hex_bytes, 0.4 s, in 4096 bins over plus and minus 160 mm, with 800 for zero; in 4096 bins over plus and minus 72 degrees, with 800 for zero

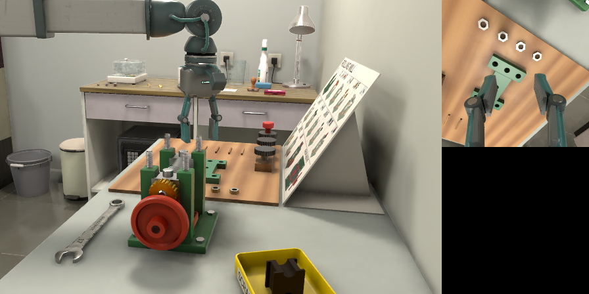R -38 213 822, 0 100 0, -91 0 -42, 48. Base. Camera 336, 1 28 96, 100 -3 0

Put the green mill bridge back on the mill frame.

5726B2A5F7FA805A95793800800800
